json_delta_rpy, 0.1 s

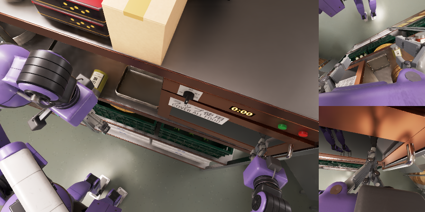R 585 -495 187, 75 12 -65, 17 -99 0, 0. L 331 1 333, 0 0 -100, 0 100 0, 128. Camera 286 -234 912, 31 14 -94, 55 -83 6

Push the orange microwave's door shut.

{"right": {"position": {"x": 2.8, "y": 1.4, "z": 0.1}}, "left": {"position": {"x": 4.0, "y": -0.2, "z": -3.0}, "rotation": {"roll": 0.0, "pitch": 0.3, "yaw": 0.0}}}
